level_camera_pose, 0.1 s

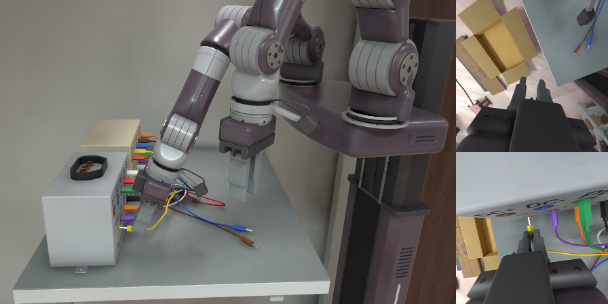R -172 456 776, -38 92 -3, -9 -1 100, 10. L 36 289 615, -4 100 3, 52 -1 85, 25. Base. Camera 524, 1 34 94, 100 -4 0
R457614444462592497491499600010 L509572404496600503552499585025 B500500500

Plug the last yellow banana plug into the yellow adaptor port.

R456614444461592496491500600000 L509572404496600503552500585025
